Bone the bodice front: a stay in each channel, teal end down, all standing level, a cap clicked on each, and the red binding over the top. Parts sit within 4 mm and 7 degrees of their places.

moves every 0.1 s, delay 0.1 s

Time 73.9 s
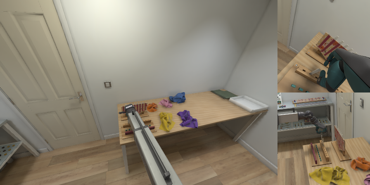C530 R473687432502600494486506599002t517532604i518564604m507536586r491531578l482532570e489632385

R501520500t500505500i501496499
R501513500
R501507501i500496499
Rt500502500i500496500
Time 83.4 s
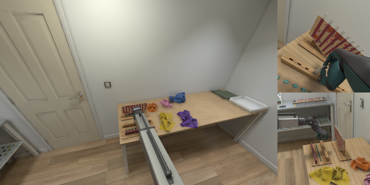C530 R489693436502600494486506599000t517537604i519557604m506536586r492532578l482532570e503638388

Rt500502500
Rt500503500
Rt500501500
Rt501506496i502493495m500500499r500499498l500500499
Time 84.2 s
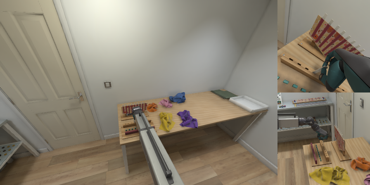C530 R489693436502600494486506599000t517540603i521551602m506534583r492531575l483531567e503638388

R500487501m500499496r500499496l501500496
R501474501t504519486m500499496r500499496l501499496
R502462501m500499496r500499496l500499496
R502453503m500499496r500499496l500500497
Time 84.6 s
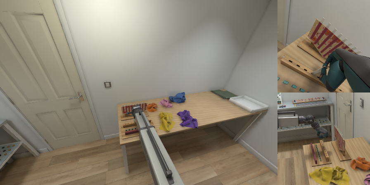C530 R489685436502600494486506599000t517540604i520551602m507533578r492529571l484530561e503629388

R504449509m500499496r500499496
R507450517m500500496r500500496l500501499
R510454525
R513458531m500500497r500500496l500501499
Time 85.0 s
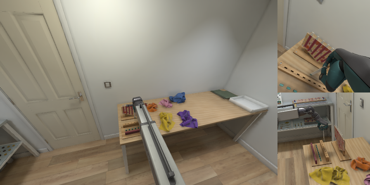C530 R491663441502600494486506599000t517540604i520551602m507532573r492529566l483531557e505611395

R514460533
R515461534
R520467535
R525474537
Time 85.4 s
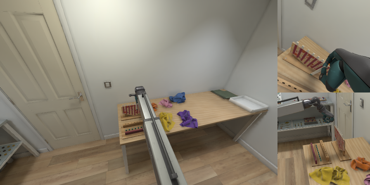C530 R497646456502600494486507599000t517540604i520551602m507532571r492529564l483531556e510596409

R533484538
R537494536
R539498535
R537501532
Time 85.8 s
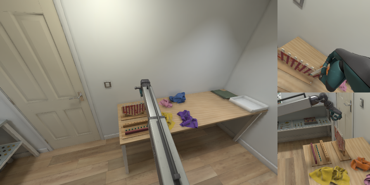C530 R512640472502600493486507599000t517540604i520551602m507532571r492529564l483531556e523592425

R526508523
R514512513
R505508505
R501502501
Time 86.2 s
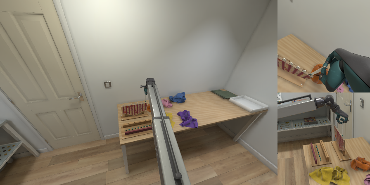C530 R521643481502600493486507599000t517540604i520551602m507532571r492529564l483531556e530595432

hold
R500500500
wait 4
R500500500
R499502500
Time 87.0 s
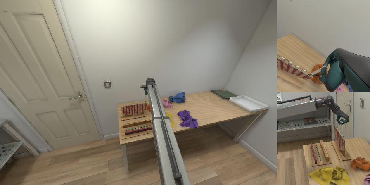C530 R521643481502600494486506599000t517540604i520551602m507532571r492529564l483531556e530595432

R499504500
R499506501
R498506501t504520484i504485487m500501499
R498505500
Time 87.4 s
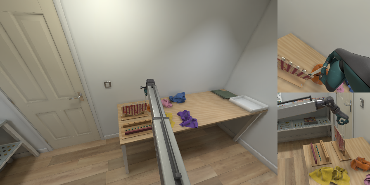C530 R521645481502600494486506599000t517540603i520551602m507532570r492529564l483531556e529597432

R499505500
R500506501
R500506501
R501505500
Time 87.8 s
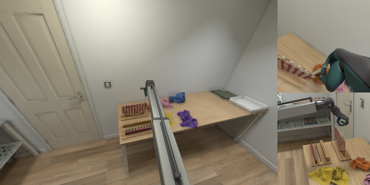C530 R520648481502600494486506599000t518540603i520551602m507533570r492529564l483531556e529599432

R501503500
hold
R500500500
R500500500
hold
R500506501
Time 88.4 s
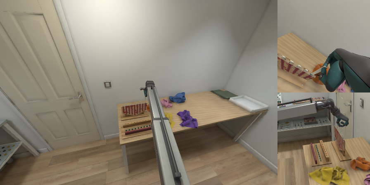C530 R520649481502600494486506599000t518540603i520551602m507533570r492529564l483531556e529600432

R501516501500500501500
R502528500
R502538500499500501500
R501540501
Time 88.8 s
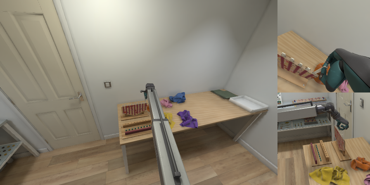C530 R521660481501600493486507599000t518540603i520551602m507533570r492529564l483531556e530610432

R500535500500500501500
R500527499t502511493i502492494r500500499
R500519500t501500500i500500501r500500499
R499511500t500499500i500501500r499500500
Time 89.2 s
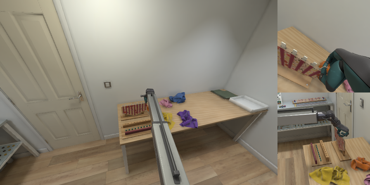C530 R521673481500600493485507599000t517540604i520552603m507533570r492529564l483531556e530621432

R499504500r499500500
Rt500499500r500500499
Ri500501500m500500501r501500500l500500501
Rt500495501i499505501m500500502r500500501
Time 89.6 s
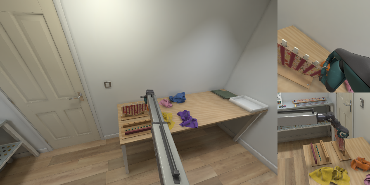C530 R521674481500600493485507599000t517538604i520554603m507533570r492529565l483531556e530622432

Rt500490500i498512502m500500506r500501507l500499505
Rt500491501i498510502m500500508r499501506l500499508
Rt500496500i499505501m500502510l500500506
R501496500t501501499m500502506r499502507l500501505
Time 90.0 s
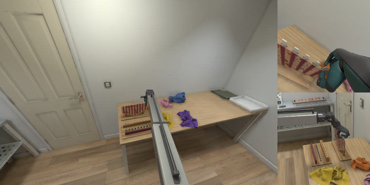C530 R521674480500600493485507599004t517529605i518564605m507533577r492529571l483530562e530622432

R501487500t500503499i500499500m500501504l500501505
R501477499m500501503r500501503l500502504
R502469494m500501503r500500502l500501505
R503469489t500501500m499501503r500500501l500501502
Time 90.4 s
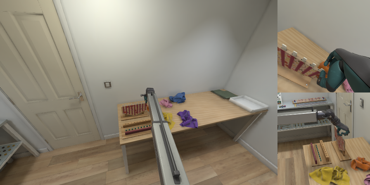C530 R521665479500600493486507599002t517532604i518564605m507535584r491531577l482532568e531614430

R504477486m499501503l500500502
R504486488m500501502l500500502
R502494494
Rm500501501
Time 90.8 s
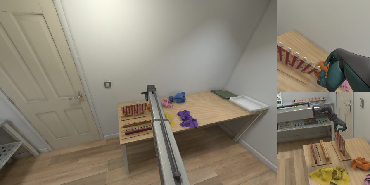C530 R522658475500600493486506599002t517532604i518564605m507536586r491531578l482532570e532607426

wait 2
Ri500500501
Rt501495505i499506507
Rt501483514i497520514
Rt500470517i497532513
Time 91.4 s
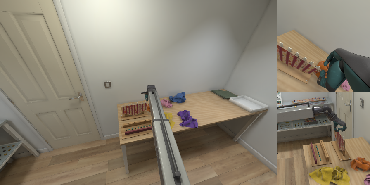C530 R522658475500600493486507599007t518529607i517568610m506536587r491531578l482532570e532608426

Rt499469512i499528506
Rt498475504i501519499
hold
Ri500504499
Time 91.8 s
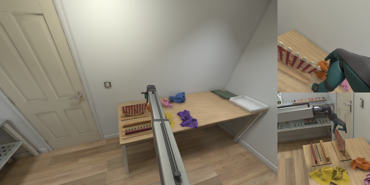C530 R522658475500600493486507599059t517494622i516601619m506536587r491531578l482532570e532608426

Rt499498500
R499500497t499503500i500498501
R495502487502498500500t499507500i500494502
R490504475504495500500t500510500i500492502
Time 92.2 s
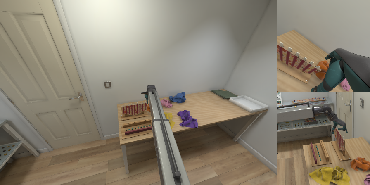C530 R522658473500600494485506599061t515493622i516602619m506536587r491531578l482532570e531608423

R487508463504493500500t500511500i500490502
R485512456504493500500t500511500i500491502
R485516455t499511500i499495501
R487520455t499509500i499495501
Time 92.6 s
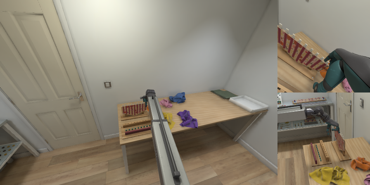C530 R516662457501600500476500597042t515506622i516590622m506536587r491531578l482532570e527614403

R489524455t500507500i500493501
R490525457t500505500i500490501
R490526457t500504500i500489500
R490526458t500504500i500490500
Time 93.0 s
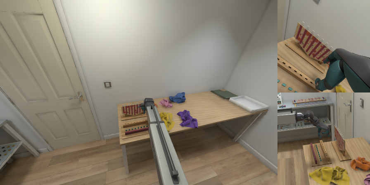C530 R511673437501600500476500597028t515515622i515581623m506536587r491531578l482532570e524623383

R490525458t500505500i500493500
R491526459t500506500i500499500
R492531465t500498500i500497500
R494533474t501506498i501487498m500499498r500500498l501500499
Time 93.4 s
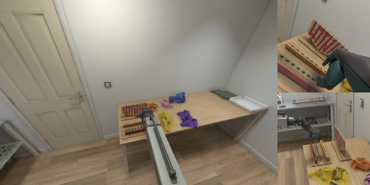C530 R507683420500600500476500597019t515520622i515573623m506536587r491531578l482532570e521630369

R497529486t500501500i500499500m500500499r500500499l500501500
R499521496t500502500m500500501
R500510500t500500501m500501501
Rt500501500
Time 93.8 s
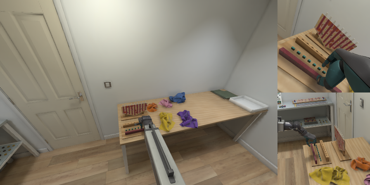C530 R505696412500600500476500597016t515522622i515571623m506536587r491531578l482533570e520641362

hold
R500500501
hold
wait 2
R500511501
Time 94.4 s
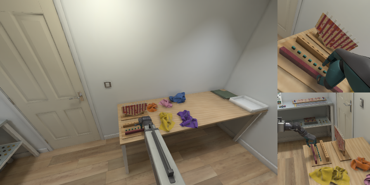C530 R505696412500600500476500597016t515523622i515572623m506537587r491531578l482533570e520641362

R500524501500499499500
R500533500
R500536500
R501528497
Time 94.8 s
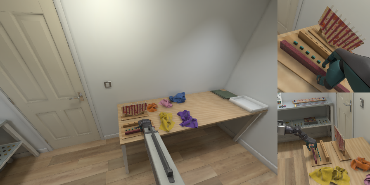C530 R505707412501600500475500597016t515523622i515572623m506537587r491531578l482533570e520648363

R502517493
R503508488
R504501487
R503497492
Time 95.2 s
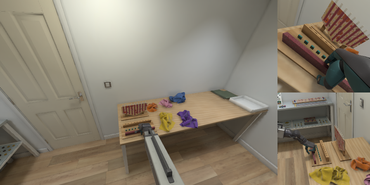C530 R506713407501600500475500597016t515523622i515572623m506537587r491531578l482533570e521655358

R501493500
R500484502
R502476503t500502500i500496500
R512475512501500501500t500505500i500493499
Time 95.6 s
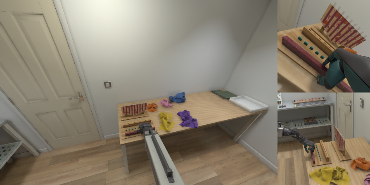C530 R507706407501600500475500597015t515523622i515571623m506537587r491531578l482533570e521649358

R524479522502500501500i500493499
R534489530502500501500t500504500
R538498535503500500500t500504500i500500501
R539503536503500500500t500504500
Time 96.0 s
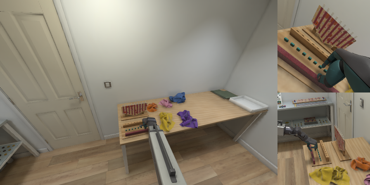C530 R518701418500600503475497597007t515528622i515565622m506537587r491531578l482533570e529645364

R537503533503500501500i500499500
R529502525t500503499l501500501
R520502518502501500500t500510497i501490498m500498497r500499497l501499498
R509501509t500499500i500501500m500499500r500499500l500500501
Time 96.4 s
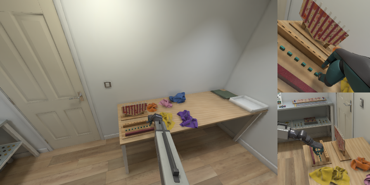C530 R532702430499600506475494597002t515533621i516564622m506537587r491531578l482532570e541648376

Rt500504499i500496499m500499499r500500499l501500500
R500500500t499495502i499504501m500501502r500501501l500501502
Rt500497501m500501501
Rl500500501
hold
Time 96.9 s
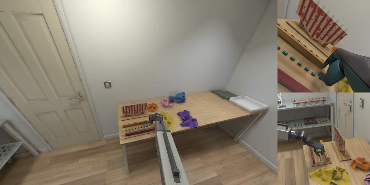C530 R533702432499600507476493597003t515532622i515564622m506536587r491532578l481532570e543648378

Rt500499500
hold
hold
hold
R500500501
hold
R499501501
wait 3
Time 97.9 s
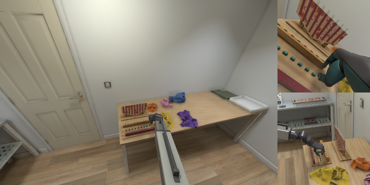C530 R533702432499600507476493597003t515532622i515564622m506536587r491532578l481532570e543648378

R500507500
R501515500
R501522501
R500524501t500501500i500498500
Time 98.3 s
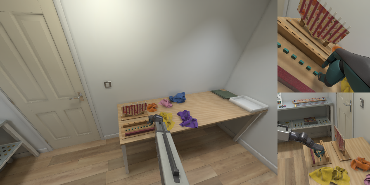C530 R533707432499600507476493597003t515532622i515564622m506536587r491532578l481532570e543651378

R500521500t500505500i501495499
R500514500
R500508499t500504500
R501502498t500503500i499503501
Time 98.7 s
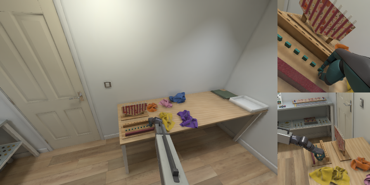C530 R533715431499600507476493597000t515536622i516559622m506536587r491532578l481532570e543659378

R501500499t500503500i499504501
Rt500504500
Rt500504500i501498499
Rt500504500i501496499
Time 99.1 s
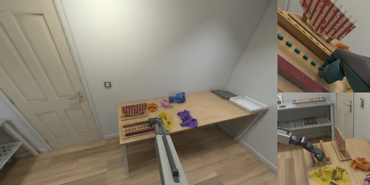C530 R533715431499600507476493597000t516540622i516562622m506537587r491532578l481532570e543659378

Rt500504500i500501500
Ri499505501
Rt501513494i500495499m500499498r500499498l501500499
Rt503527485i503478493m500498496r500499496l502499496
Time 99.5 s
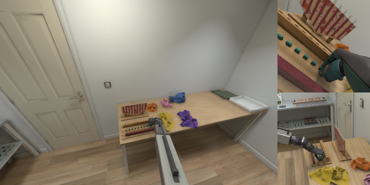C530 R533715431499600507476493597000t516542622i516563622m506537587r491532578l482532570e543659378

Rt505535477i506467485m500498496r500499496
Ri506469486m500498496r500499496l502499496
Rt504532479m500498496r500499496l502499496
Rm500498496r500499496l501499496
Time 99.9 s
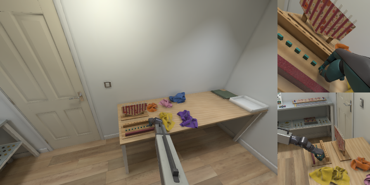C530 R533715431499600507476493597000t516545621i516560622m506537584r492530574l483531565e543659378

R500498501t504529482i505473488m501498496r500499496l501499496
R500489501t503525486i504478491m501498496r500499496l501500497
R500477501t502521489i503482494m501498496r500499496l501500497
R499465503t501518491i503484495r500499496
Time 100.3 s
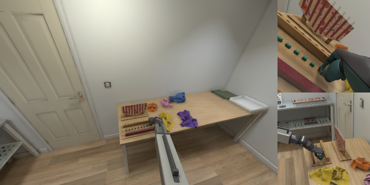C530 R533710431499600507476493597000t517545621i516561622m506536582r492529569l484530560e543654377

R499457508t501516492i503486496m500499496r500499496
R497455515t500515493i502487496r500500496l500501499
R495457523t500513494m500499496
R493460529i500488497m500499496r500500497l500501499
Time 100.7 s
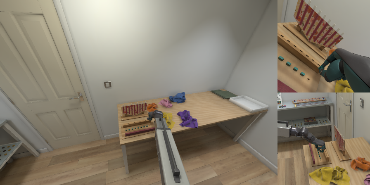C530 R532690437499600507476493597000t516545621i517561622m506536580r492529566l484530557e542638383

R493462532t501512495i501489497m500499496r500500497
R493463533m500499496
R493462533i502488497m501499496
R492463532
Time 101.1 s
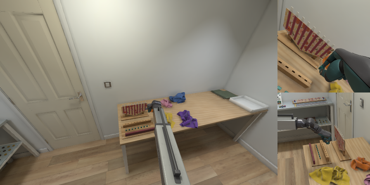C530 R529673451499600506476494597000t516545621i516562622m506535576r492528564l483531556e539624397

R492463533m500499497
R492465535
R491470537t501512495i502487496m500499497
R490482541m500499498
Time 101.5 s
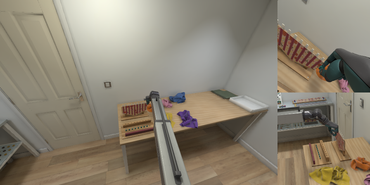C530 R525658467499600506476494597000t516545621i516562622m507535573r492528564l483531556e536611412

R490495541i502487497m500499498
R493506529
R497513514m500499498
R499510505
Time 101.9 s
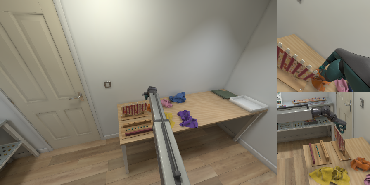C530 R521659479499600506476494597000t516544621i516561622m507534572r492528564l483531556e533612425

R500503501
hold
hold
hold
hold
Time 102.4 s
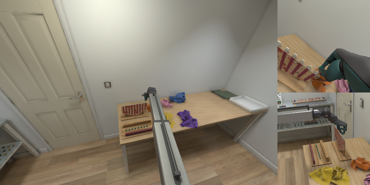C530 R521660480499600507476493597000t516544621i516561622m507533571r492528564l483531556e533613425

hold
R501505499
R502510499
R502510499
R500508500
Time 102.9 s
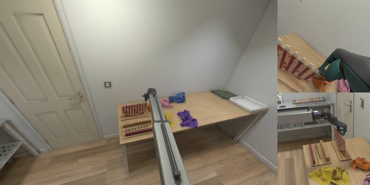C530 R522663479499600507476493597000t516544621i516561622m507533571r492528564l483531556e534616424

R500505500
hold
hold
hold
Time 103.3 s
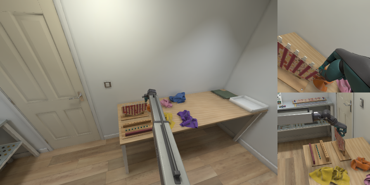C530 R522665479499600507476493597000t516544621i516561622m507533571r492528564l483531556e534617424

R500504501t503522489i503479493m500499500r499501499l500500502
R500508501t506533480i506467485
R500510500t506534479
R500510500t506535479i508464483m500499499r500500498l501500501
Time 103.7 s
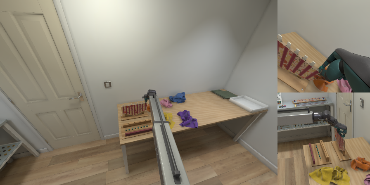C530 R522667479499600507476493597000t516546621i516561622m507533572r492529565l483531557e534619424

R500509500l501500500
Ri507464483
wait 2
R500503501500500500500t502518491i503481494m500500499r500500499
R501499500t500499500i499500500m501500500r500500501
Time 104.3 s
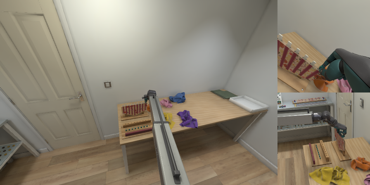C530 R522667479499600508476492597000t516546621i516561622m506533572r492529564l483531556e534619425

R501499500i500501500m500499500r499500500
R500499500m500499500r500500499
Rt500500499i500501500r500500499
hold
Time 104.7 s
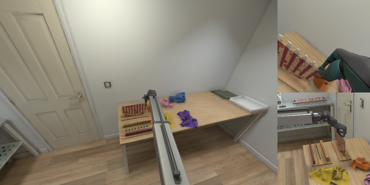C530 R522666479499600508476492597000t516543622i516563622m507533572r492529565l483531557e534619424

Rt500495500i499504501m500500501r500500501l500500501
R500498500t499486500i499508501m500500506r500500503l500500502
R501489498t499484500i499509500m500501505r500499506l500500508
R501481493t499494500i500499500m500500507r499502508l500499508
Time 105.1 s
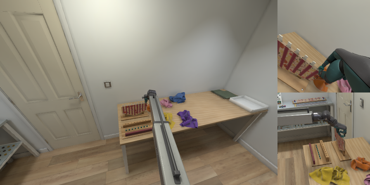C530 R522666479499600508476492597000t516538622i515568623m507533574r492529566l483531557e534618424

R503483478m500500507r499502507l499501509
R504491462i501494500m500501506r499502505
R504505454499499500500r500501503l500502504
R503517456i500497500m500503504r500501502
